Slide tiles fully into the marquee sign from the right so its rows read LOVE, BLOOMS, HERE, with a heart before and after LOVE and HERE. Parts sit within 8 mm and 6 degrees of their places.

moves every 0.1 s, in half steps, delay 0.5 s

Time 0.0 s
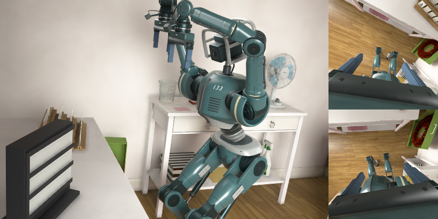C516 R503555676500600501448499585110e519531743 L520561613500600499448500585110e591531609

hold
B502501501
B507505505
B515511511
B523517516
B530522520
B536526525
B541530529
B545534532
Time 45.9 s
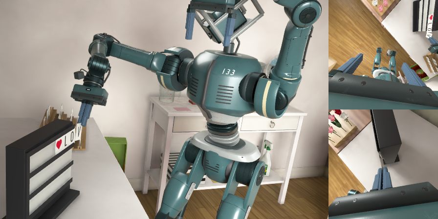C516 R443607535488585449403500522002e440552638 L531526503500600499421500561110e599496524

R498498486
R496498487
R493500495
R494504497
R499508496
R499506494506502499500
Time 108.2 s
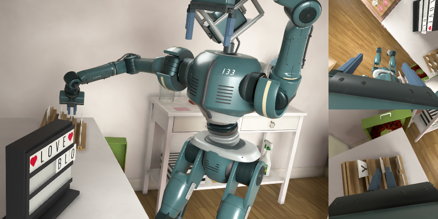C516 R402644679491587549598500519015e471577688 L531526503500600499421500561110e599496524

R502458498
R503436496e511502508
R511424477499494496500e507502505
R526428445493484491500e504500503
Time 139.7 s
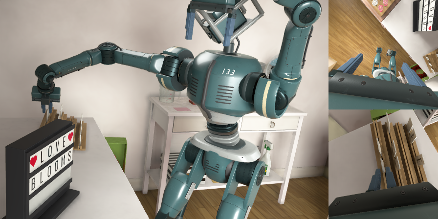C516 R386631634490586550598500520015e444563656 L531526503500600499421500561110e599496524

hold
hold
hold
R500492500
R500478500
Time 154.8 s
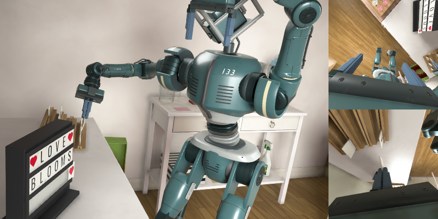C516 R432625609496581441590528532002e486584696 L531526503500600499421500561110e599496524

R516516425507422568500e431446458
R516518425507422568500
R518520424509422568500
R519522420509424570500
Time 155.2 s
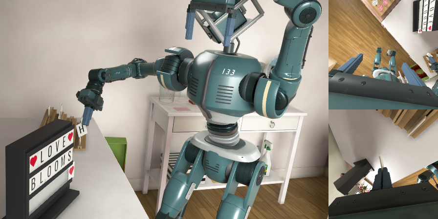C516 R436628593492579439535559573002e477582691 L531526503500600499421500561110e599496524

R520524412509426568500
R518526397508432562500e426480387 Le500500502
R513526389507444553500e434494374
R508520394505464535500e451504382 Le496506501
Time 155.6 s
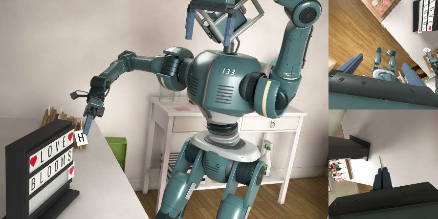C516 R439631577489577437460554574002e463573683 L531526503500600499421500561110e599496524

R498510409502482518500e469502403
R492504436501494506500
R491500460
R493498477
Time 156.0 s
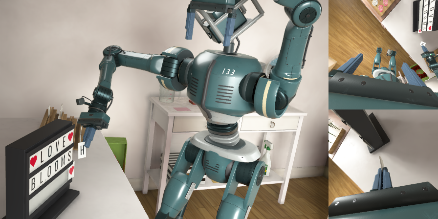C516 R443636558486575435410517539002e448567663 L531526503500600499421500561110e599496524

R496498485
hold
R498500498
hold
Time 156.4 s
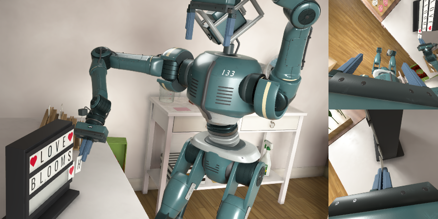C516 R444640539486574435402500522002e440567642 L531526503500600499421500561110e599497524

hold
hold
R499502494
R498502488498500502500
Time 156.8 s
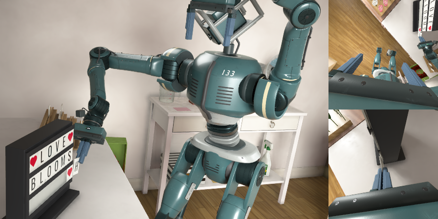C516 R443640535485574435402500522002e439567638 L531526503500600499421500561110e599497524

R496502487
R495502495
R494504497
R496508497502502500500
R497508496506502499500
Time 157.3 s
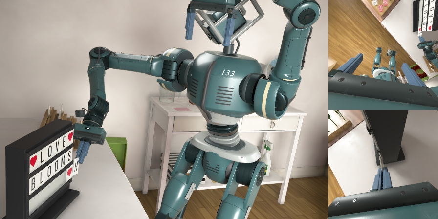C516 R443640534485574435402500522002e439567638 L531526503500600499421500561110e599497524

R497504492512502498500
R496496487519500496500
R494494483525500495500
R495496479523500495500
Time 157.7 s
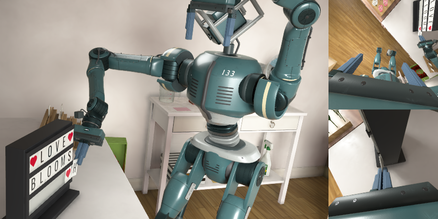C516 R442640533485573434402500522002e439567636 L531526503500600499421500561110e599497524

R495496477517502496500
R496498481
R498500486502500500500
R499500492
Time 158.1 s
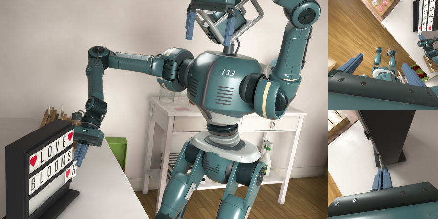C516 R442641531486579440403500522002e438565631 L532525503500600499421500561110e599497524

hold
hold
R500500498500500500513
hold
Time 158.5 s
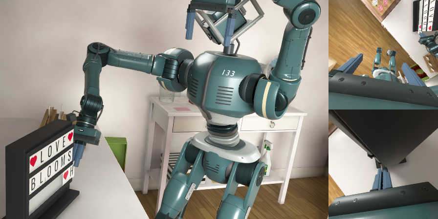C516 R441640527488586451403500523002e439561622 L531526503500600499421500561110e599497524

hold
hold
R499500504
R505496521
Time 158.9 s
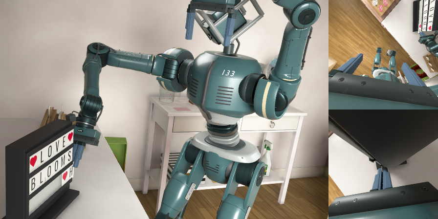C516 R441640526488586451403500523002e439561621 L531526503500600499421500561110e599497524

R508492543500502498500
R506490575503508494500
R501492601506520489500e506496592
R491494616513546478500e512496594
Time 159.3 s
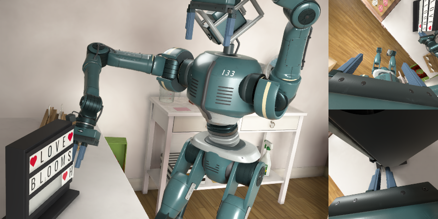C516 R441640526488586451403500523015e439561621 L531526503500600499421500561110e599497524

R482496619520570468500e515502585
R479500614523584467500e515506567
R479498608524590469500e515504554
R480500606526594475500e514512546
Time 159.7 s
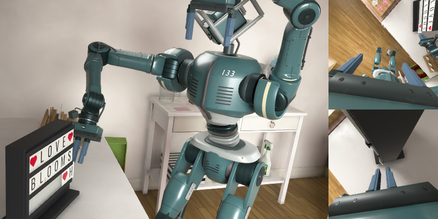C516 R442638535488587452403501525015e439560630 L531526503500600499421500561110e599497524

R480498606525596481500
R480498606526596489500
R480496606525596493500
R480496606526596501500
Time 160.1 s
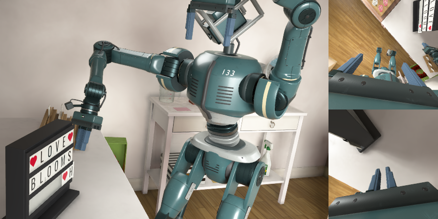C516 R439637559488594468425513565015e442561648 L531526503500600499421500561110e599496524

R480494606525598507500
R480494604526594514500
R480494604526594520500
R478494606527592526500
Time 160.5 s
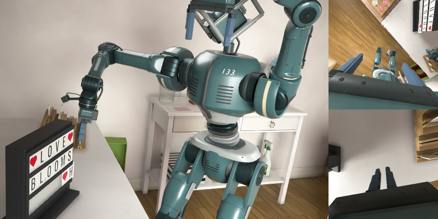C516 R434637581488599494486505599015e445563658 L531526503500600499421500561110e599496524

R477494608526588530500
R479498610522574529500
R479500608517556524500
R482506586510532515500
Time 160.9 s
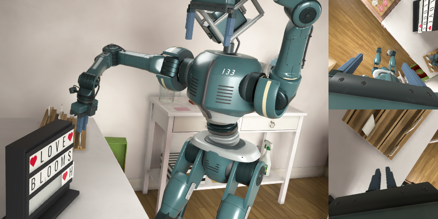C516 R430636604489597520553489584015e449566665 L531526503500600499421500561110e599496524

R488508557505512507500
R494510529
R496508514
R497506504
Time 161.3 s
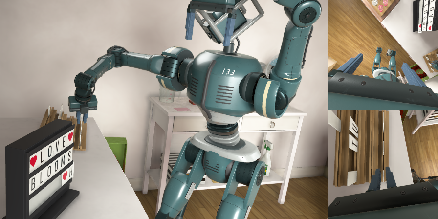C516 R425635627490590543594494534015e454568672 L531526503500600499421500561110e599496524

hold
R500502498500500502500
R500500500
R500500500500500500500
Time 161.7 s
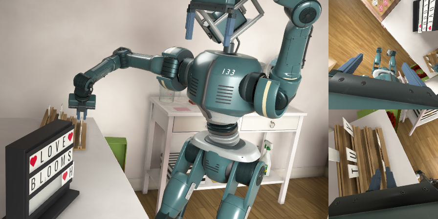C516 R422636640491587549598499519015e459570679 L531526503500600499421500561110e599496524

hold
hold
R502516500
R502532502
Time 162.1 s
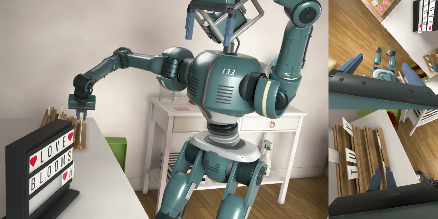C516 R422637641490587549598500520015e459570679 L531526503500600499421500561110e599496524

R502542502
R500546502
R500542500
R500534500
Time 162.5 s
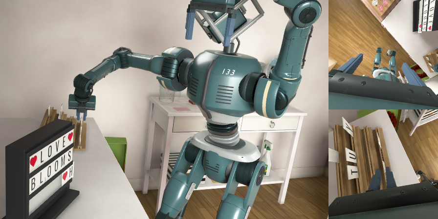C516 R422637641490587549598500520015e459570679 L531526503500600499421500561110e599496524

R500518500
hold
hold
R500500500500500500485
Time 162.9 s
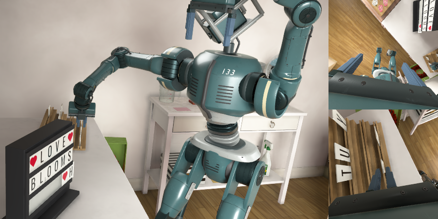C516 R422646641491587549598500519015e458569677 L531526503500600499421500561110e599496524

hold
hold
hold
R500496500
R500484500
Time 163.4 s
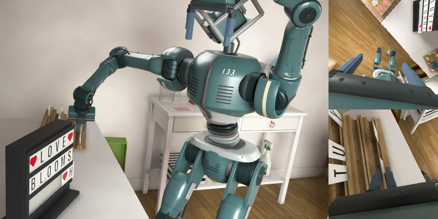C516 R422650641491587549598500519015e456569676 L531526503500600499421500561110e599496524

R500468500
R502446500
R503426496498496498500
R507412477493482491500
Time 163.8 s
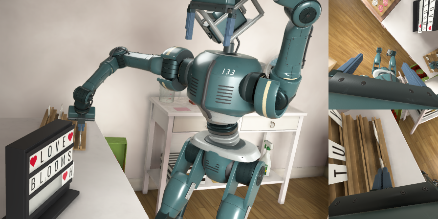C516 R422650641491587549598500519002e456569676 L531526503500600499421500561110e599496524

R513410451486464482500
R518438424479442475500
R523472402473424474500
R527494393471414476500
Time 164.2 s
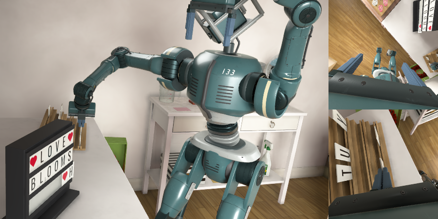C516 R422643641490587549598500520002e458569678 L531526503500600499421500561110e599496524

R527500393470412482500
R524504394471410488500
R524504394471410494500
R526506395472408500500
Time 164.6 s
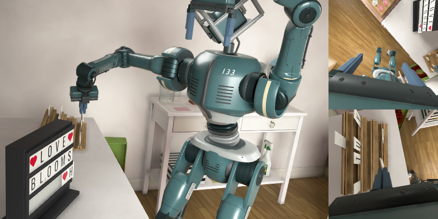C516 R425626632489592537590492544002e460569680 L531526503500600499421500561110e599496524

R526508397471410508500
R524510396472410516500
R524514396473410521500
R524520398474414527500
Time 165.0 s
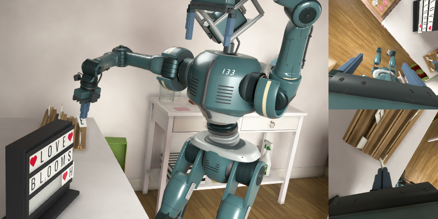C516 R430625609487599510544497590002e457568677 L531526503500600499421500561110e599496524

R523524400473416533500
R523530400472418541500e477498463 Le500500500
R521536402472422545500e472498452
R516536397476434545500
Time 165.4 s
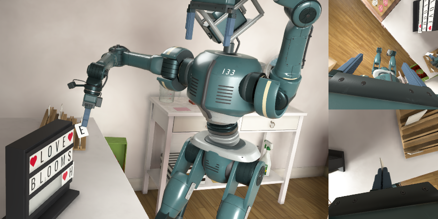C516 R436627587486597480479516596002e454567672 L531526503500600499421500561110e599496524

R514538395481446540500
R507528404488466527500
R498516423494484513500
R493506445
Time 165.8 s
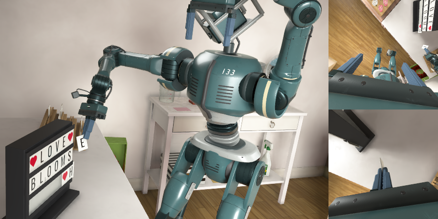C516 R442632566485587453423519561002e449567665 L531526503500600499421500561110e599496524

R493502463
R493502479
R496500487
hold
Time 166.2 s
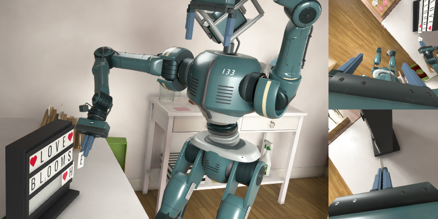C516 R445639544485575436403502524002e442568648 L531526503500600499421500561110e599496524

hold
R500500500
hold
hold
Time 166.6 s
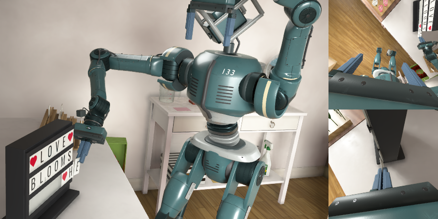C516 R443640536485574435402500522002e439569639 L531526503500600499421500561110e599496524

R497500490
R496498483
R496498485
R493500493
R494504497
R496506497
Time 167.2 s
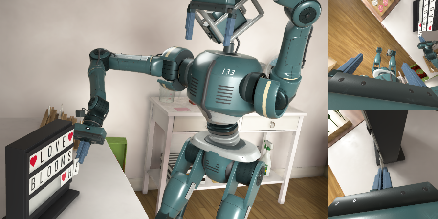C516 R443640535485574435403500522002e439569639 L531526503500600499421500561110e599496524

R497506496504502501500
R497504492510502497500e496484473
R496498487519502496500
R494494483525500495500
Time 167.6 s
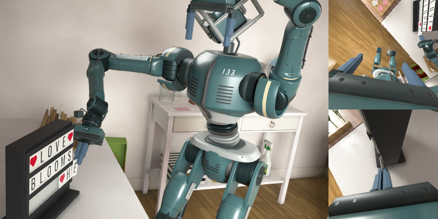C516 R442640532485574435402500522002e439568636 L531526503500600499421500561110e599496524

R495496479523500495500
R497496479517500496500
R498498484
R500500488
